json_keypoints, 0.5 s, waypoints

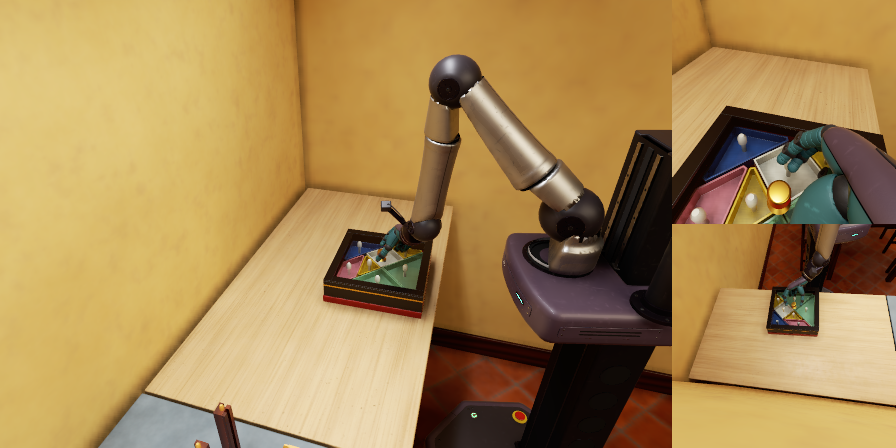R 414 -266 110, 54 -12 -84, -29 -96 -5, 61, tips 15 9 124, 24 85 126, 7 85 125, -10 40 66, -21 39 60. Base. Camera 479 767 834, 6 -85 -52, -100 -6 -2
{"arm": {"points": [350.2, -252.4, 210.3, 426.1, -227.5, 112.1, 402.8, -304.9, 107.8], "thumb": [14.5, 9.2, 124.5], "index": [23.8, 85.3, 125.9], "middle": [6.8, 85.0, 125.4], "ring": [-10.1, 40.2, 65.9], "little": [-21.2, 39.2, 59.7]}, "base": [0.0, 0.0, 0.000]}

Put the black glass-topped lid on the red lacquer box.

{"arm": {"points": [293.4, -215.5, 291.9, 370.6, -186.1, 193.8, 344.6, -272.4, 189.1], "thumb": [14.6, 4.2, 124.3], "index": [23.8, 89.6, 125.6], "middle": [6.8, 89.4, 125.2], "ring": [-10.1, 40.0, 65.8], "little": [-20.9, 39.3, 59.9]}, "base": [-0.1, -0.2, 0.000]}
